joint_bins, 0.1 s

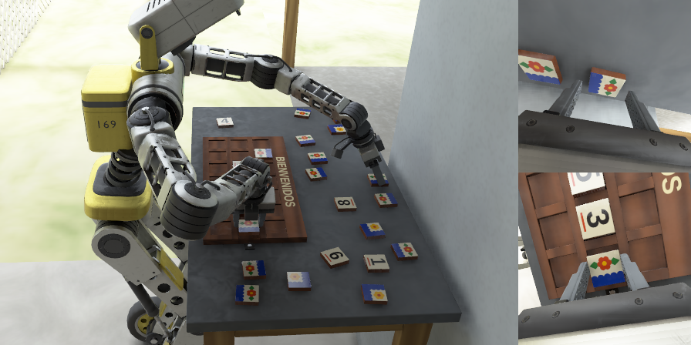R joints 100 77 -122 140 84 -55 -29, 269 -191 859, 0 36 -93, 100 0 0, 50. L joints 81 2 -95 45 67 -61 -130, 659 30 850, 46 -1 -89, 1 100 -1, 70. Torso joints 380. Base. Camera 165 -1304 1740, 9 83 -55, 100 -9 4

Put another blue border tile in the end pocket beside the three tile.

127 128 128 128 127 129 128 95 127 128 128 127 128 129 127 162 128 128 128 128
